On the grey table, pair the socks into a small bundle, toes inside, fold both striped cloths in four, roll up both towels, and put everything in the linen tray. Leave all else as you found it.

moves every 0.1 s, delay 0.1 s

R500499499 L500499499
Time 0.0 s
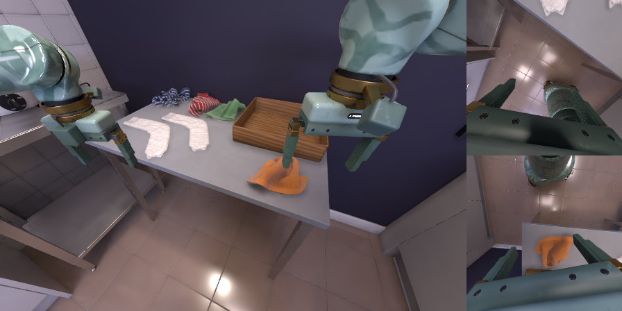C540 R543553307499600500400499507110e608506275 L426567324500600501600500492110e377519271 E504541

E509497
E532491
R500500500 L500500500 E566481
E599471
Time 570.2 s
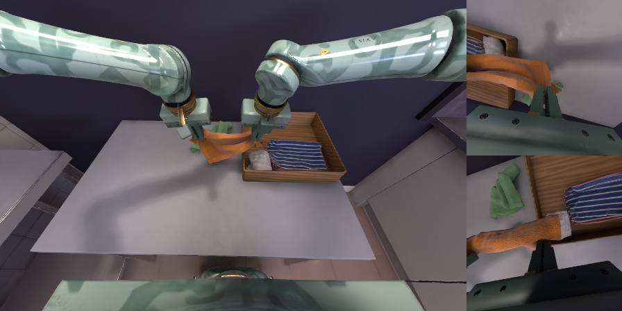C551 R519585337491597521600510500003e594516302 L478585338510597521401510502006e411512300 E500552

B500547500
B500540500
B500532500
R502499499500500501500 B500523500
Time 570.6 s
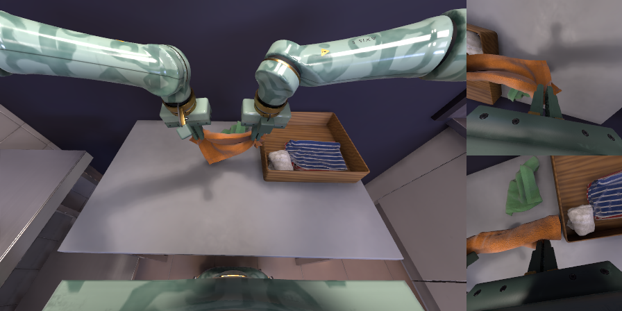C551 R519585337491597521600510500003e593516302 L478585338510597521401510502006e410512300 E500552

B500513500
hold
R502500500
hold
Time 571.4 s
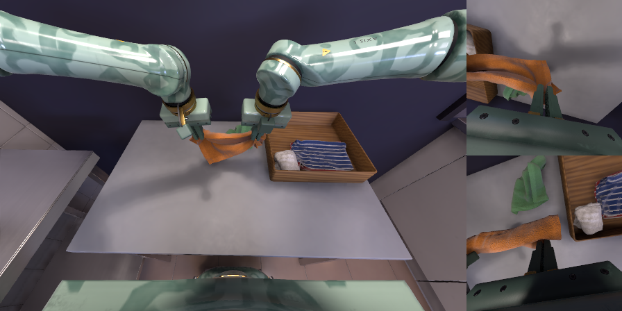C551 R519585337490597521599510500003e592516302 L478585338510597521401510502006e408512300 E500552

R500504491499500500500 L500504491499500500500
R499509481498500500500 L499510481498500500500
R498513474497500500500 L498513474497500500500
R498515471497500500500 L498514470497500500500
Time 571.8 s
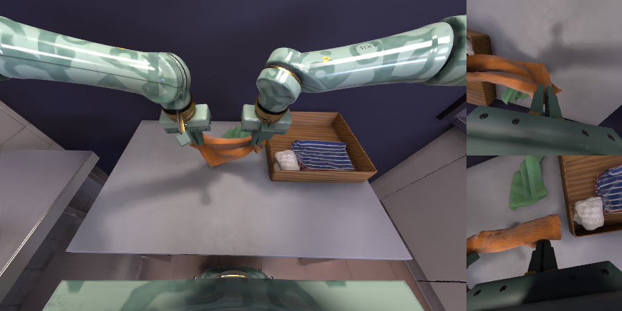C551 R519588332490598519599511500003e592517302 L478588333510598519400510502006e407513299 E500552

R498516469497500500500 L498515469497500499500
R499517469497500500500 L499517469497500499500
R499517471496499500500 L498518470497501500500
R498518474496499500500 L498518474497501500500
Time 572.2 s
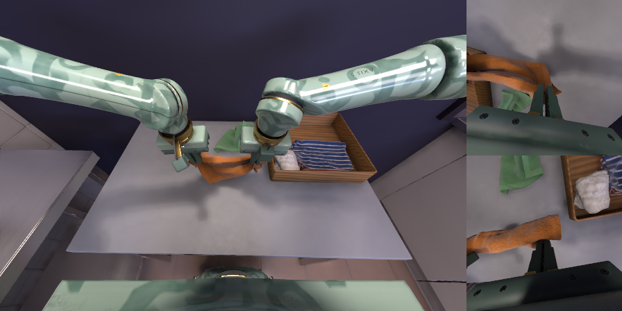C551 R518595320490598515599511500003e593520303 L477595320511598515401510501006e405515299 E500552

R498518480497500500500 L499517481497500500500
R499518488497500499500 L499518487497500500500
R499518495 L499518495498500500500
R499518502 L498518502
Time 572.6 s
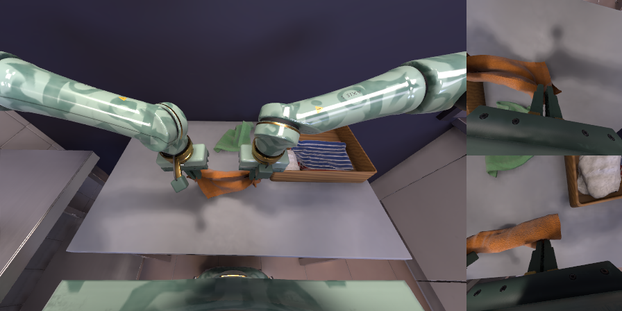C551 R517603313490599510600510500003e592525304 L476603313510599511401510502006e404519300 E500552

R499518507 L498518508e503511504
R499519511 L499519510
R499519513 L499519513
R499519515 L499519514
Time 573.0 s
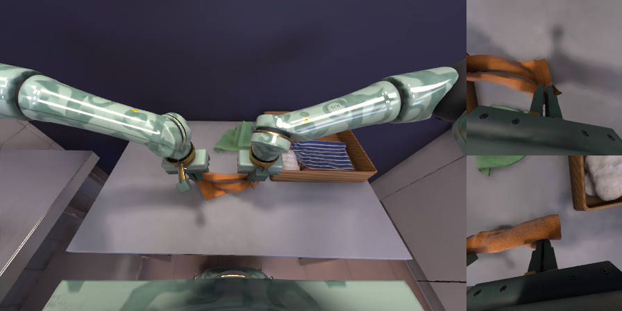C551 R517611317490599510600510500003e590530306 L475611317510599510401510501006e405524302 E500552

R500518515 L499519514
R500518514e496509502 L500518514
R499517513e495509502 L499517514500500500500
R499517513e495510502 L499517513
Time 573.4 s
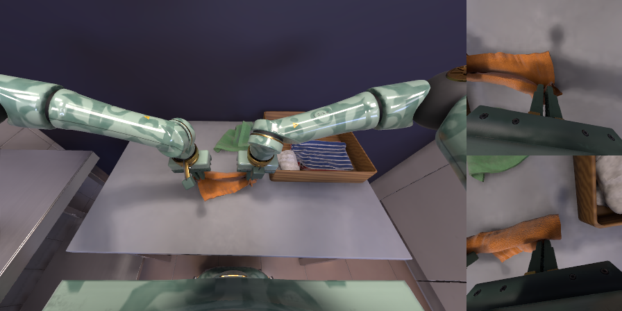C551 R517619323490599510600510500003e588535307 L475619323510599510401510501006e407530303 E500552

R499517514e495511502 L499517514
R499517515e496512501 L500517514
R499516515e495511501 L499516514
R499515513e495510501 L499514513
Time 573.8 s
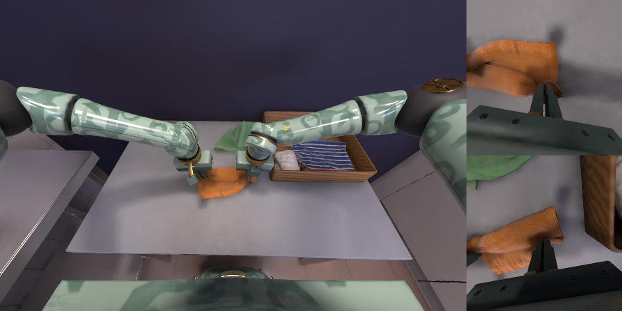C551 R516627329490599510600510500003e585540308 L475627329510599510401510501006e409536305 E500552

R500513511e496509501 L499512512
R500511510e497507500 L500510510
R500507506 L500507506
hold
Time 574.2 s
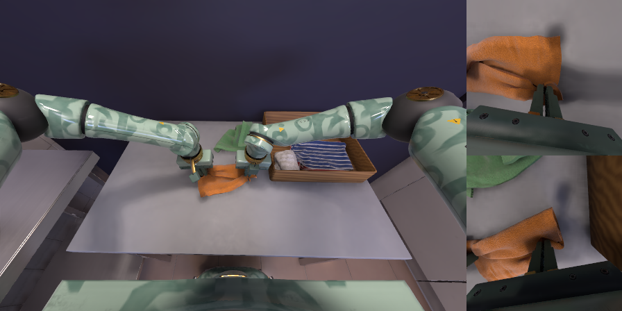C551 R516631334490599510599510500003e583544309 L475631334511599510401511501006e411540306 E500552

R501504501500500500500
hold
R500504501500500500512 L499504500500500500509
hold
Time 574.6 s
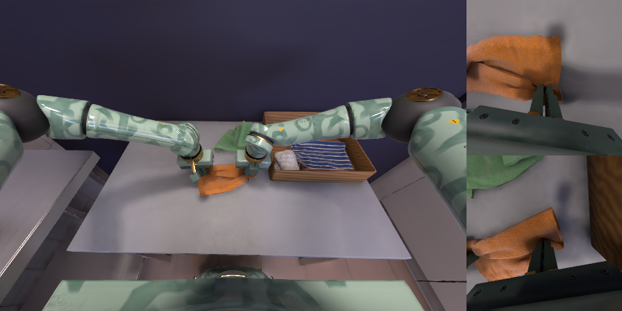C551 R516631334490599510599510500003e583544309 L475631335511599511401511502007e411541306 E500552

hold
hold
R501503500500500500516 L500503500499500501516
hold
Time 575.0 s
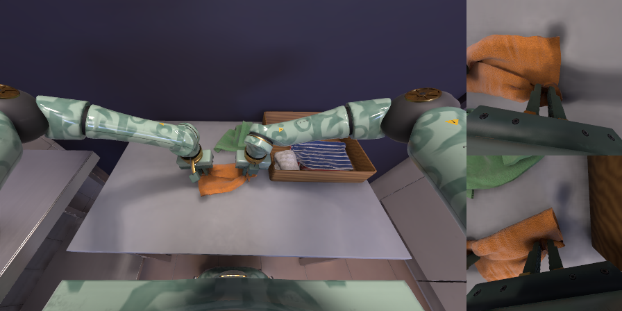C551 R516632334490599511599510500028e583544309 L475631335511599511401511502028e411541306 E500552

R501502499 L500501499500500500500
R501497498 L500496498
R501491496 L499491497
R502483494 L499483495
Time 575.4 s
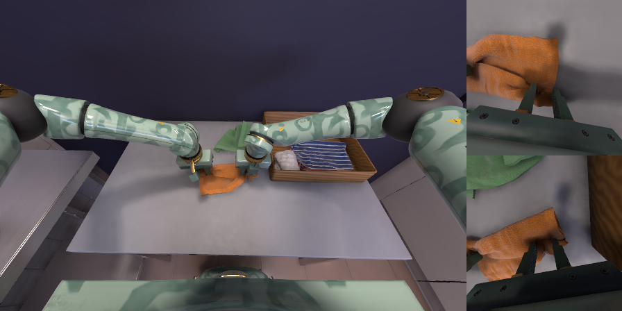C551 R516630334490599511599510500030e583544308 L475630334511599511401511502030e411540306 E500552

R501476492 L498477492
R501477492 L498477492
R501482493500499500500 L498482493499499500500
R501488495500492499500 L498488494498492500500
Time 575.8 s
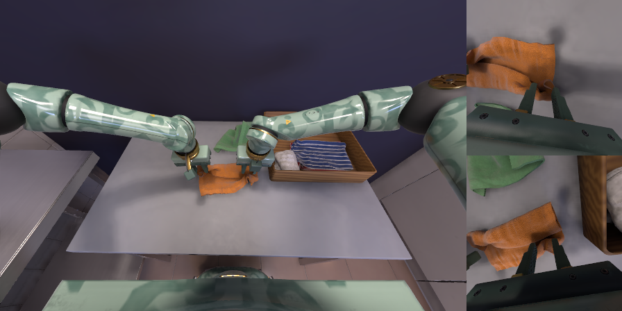C551 R516622331490599511599510500030e586539308 L474622331511599511401511501031e408535304 E500552

R502493496500485499503 L498493494497485499503
R502495496500482499500 L498496495496481498500
R502496496500481498500 L498496494496481498504
R502497497500481498500 L498496494496481499500
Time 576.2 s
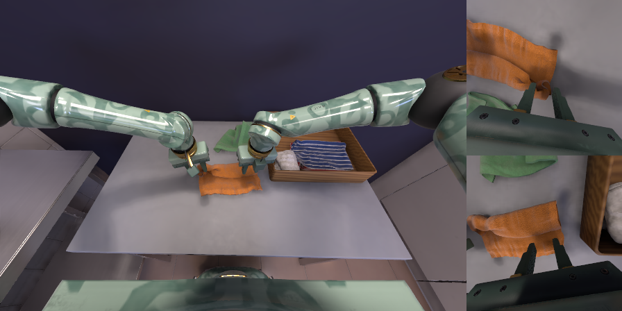C551 R517619329489599509597509521033e587535307 L473619329511599508403512479035e406532303 E500552

R502497497500481499500 L498497494496481499500e499492499
R502496497501481499500 L498497495497481498500e500492499
R502497497501480499503 L498497495497481498500
R502497497500480498500 L498497495496481499503
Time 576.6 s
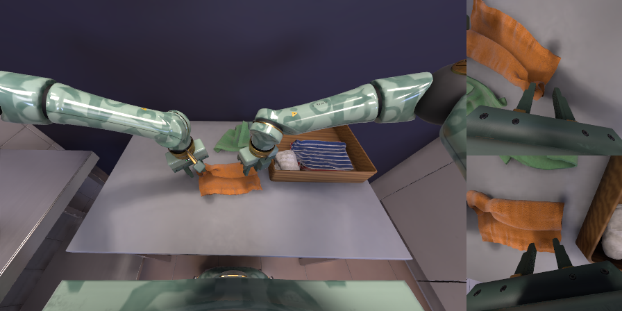C551 R518617328489599507588506548035e587533307 L472618327511599506413513453035e406529303 E500552

R502497497500481498500 L498498494496481499504
R502498497500481499500 L499498494496481498500
R503498497500481499503 L499498495496481498500
R503498498501481499500 L498497496496482499500
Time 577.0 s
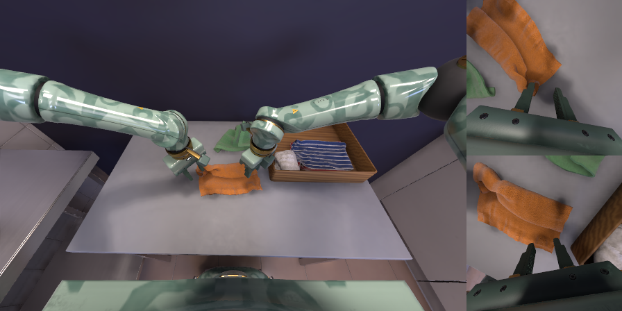C551 R519617327490599504570504571039e587531307 L471617325512599504430511429039e405527302 E500552

R502498498501481499500 L498498496497482499500
R502498498500481498500e497492500 L499498495497481498503
R502498498500481498503 L499498495496481498504
R502498498501481499500 L498498495496481498500
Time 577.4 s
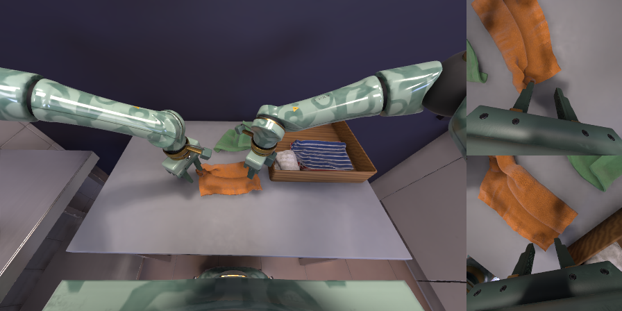C551 R520616326492600502548502588042e587529307 L471616323514599502452508412043e404526301 E500552

R502499498501481499500 L498499496496481499500
R502499498500481498500 L499499497497481499500
R502499498500481498500 L499498497497481498500
R501498498500481499500 L499498496496481498503
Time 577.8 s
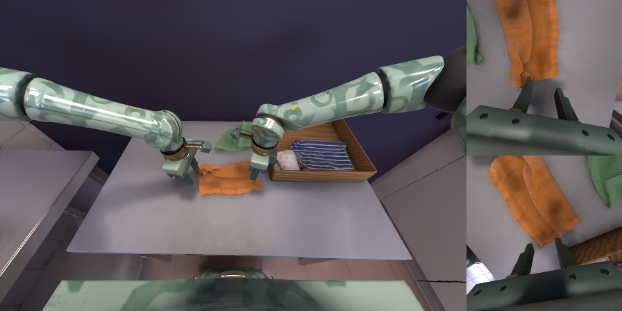C551 R521616326494600501521501598042e585527307 L470616322515599501479504402043e403525301 E500552

R501498498500482499503 L499499496496483499500e493505497
R501499499500489499500 L500500498498489499500
hold
L500499500500500500500
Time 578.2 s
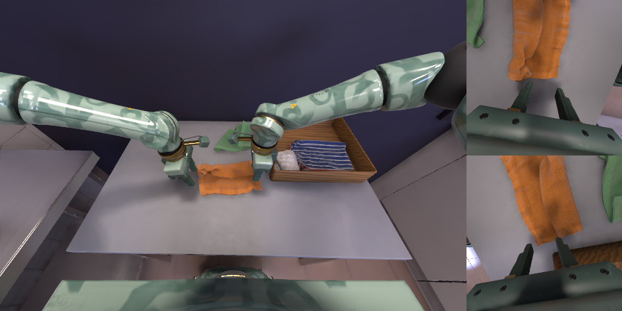C551 R521615325495600500501500600045e585525307 L470615321518598500500500400046e401526299 E500552

hold
hold
hold
R501506497501499500500 L503506497501499501500
R503513494502497500497 L506513494501498503497
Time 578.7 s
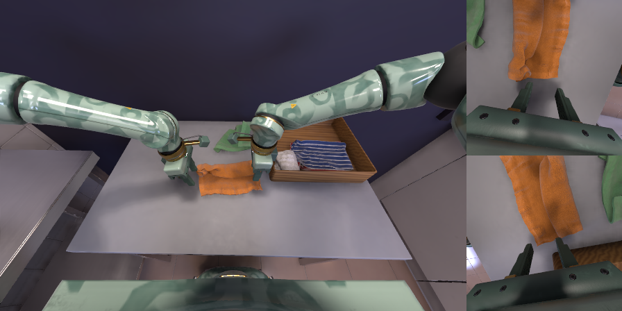C551 R521615325495600500501500600045e585525307 L470615321517598500499500400046e401526299 E500552

R505519492502497499500 L508519491502497504500e512513509
R505521491502497499500 L509521490502497504500e509520508
R504523491502497499500 L510523490502497503500
R504523491502497499500 L510523490502497503500
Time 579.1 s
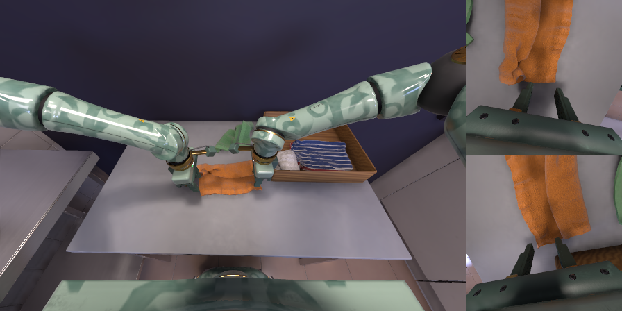C551 R522623322496600502497498600042e584529307 L473623318512599503503502400043e405531303 E500552

R505522491502497499500 L509521490502497503500
R505518492502498500497 L508518491502497503500
R503513494502498500500 L506513494502497503497
R502509496502497499500 L504509496502497503500
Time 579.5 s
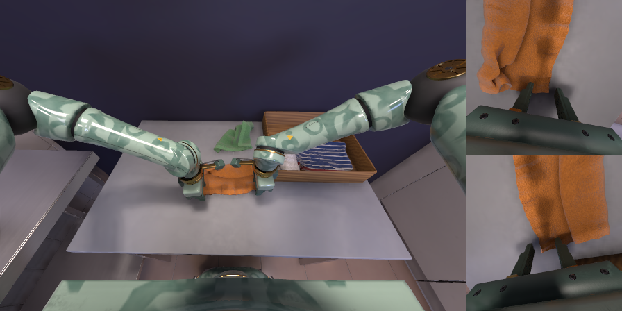C551 R524632319497600505493495600039e584534308 L477632314508600506507505400043e412537306 E500552

L502504498
R500501499
hold
R500501499500500500495 L500501499500500500495
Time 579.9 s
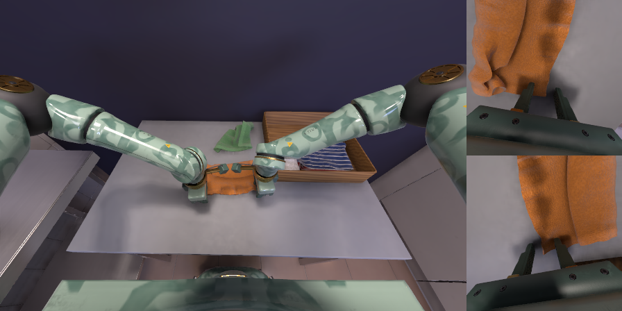C551 R525634318498600507490493599039e583535309 L478634313505600508510507401040e416538308 E500552

hold
hold
hold
R501501499499500500494 L500501499499500500494
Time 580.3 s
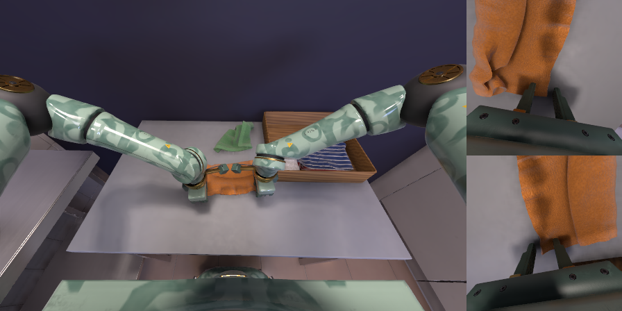C551 R525634318498600507490492599035e583535309 L478634313505600508510508401035e416538308 E500552

hold
hold
R501501500500500500494 L500501500500500500494
hold
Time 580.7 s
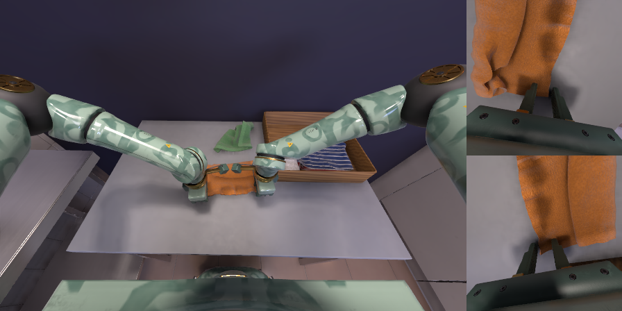C551 R525634318497600507490493599029e583535308 L478634313505600508510507401029e416538308 E500552

L499501499
hold
hold
R500501499499501500493 L500501499499500500494
hold
